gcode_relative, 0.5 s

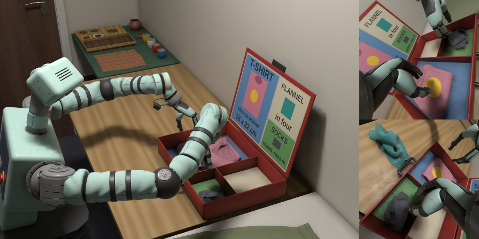R 624 -172 916, -4 -42 -91, 7 90 -42, 30, tips 13 18 105, 18 60 105, 4 61 106. L 638 35 941, 0 0 -100, -82 57 0, 35, tips 13 -16 105, 18 -63 105, 4 -63 105. Base. Camera 60 -1360 1882, 31 80 -51, 93 -38 -2

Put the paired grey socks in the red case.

T1 G91 G1 X3.1 Y-23.0 Z-15.6 A2.7 B-0.3 C5.5 S46.3
T1 M100 (thumb) -0.2 -8.8 0.0
T1 M100 (index) 0.1 8.3 -0.1
T1 M100 (middle) 0.0 7.7 0.0
